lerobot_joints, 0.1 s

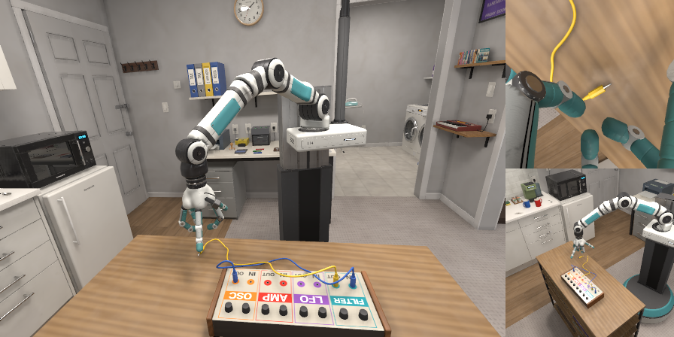R joints 49 59 66 1 55 57, 508 -513 91, 2 0 -100, -30 -96 -1, 24, tips 0 -20 132, 112 -36 130, 12 16 133, -12 16 133, -113 -36 129. Torso joints 788. Base. Camera 1172 -397 505, -94 7 -33, 10 99 -7
{"j1.pos": 49.2, "j2.pos": 59.2, "j3.pos": 65.7, "j4.pos": 1.0, "j5.pos": 54.6, "j6.pos": 57.5, "grip.pos": 15, "thumb_x.pos": 0.0, "thumb_y.pos": -20.5, "thumb_z.pos": 132.5, "index_x.pos": 111.6, "index_y.pos": -36.2, "index_z.pos": 130.4, "middle_x.pos": 11.9, "middle_y.pos": 15.8, "middle_z.pos": 132.6, "ring_x.pos": -11.8, "ring_y.pos": 16.4, "ring_z.pos": 132.6, "little_x.pos": -112.8, "little_y.pos": -36.3, "little_z.pos": 129.2, "t1.pos": 787.8, "forward.pos": 0.0, "left.pos": 0.0, "turn_left.pos": 0.0}

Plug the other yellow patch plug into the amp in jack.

{"j1.pos": 50.1, "j2.pos": 63.8, "j3.pos": 62.6, "j4.pos": 0.3, "j5.pos": 53.5, "j6.pos": 69.4, "grip.pos": 16, "thumb_x.pos": 0.0, "thumb_y.pos": -20.6, "thumb_z.pos": 132.3, "index_x.pos": 113.9, "index_y.pos": -37.0, "index_z.pos": 128.0, "middle_x.pos": 12.1, "middle_y.pos": 16.0, "middle_z.pos": 132.8, "ring_x.pos": -11.9, "ring_y.pos": 16.7, "ring_z.pos": 132.8, "little_x.pos": -112.9, "little_y.pos": -36.4, "little_z.pos": 129.1, "t1.pos": 787.9, "forward.pos": 0.0, "left.pos": 0.0, "turn_left.pos": 0.0}
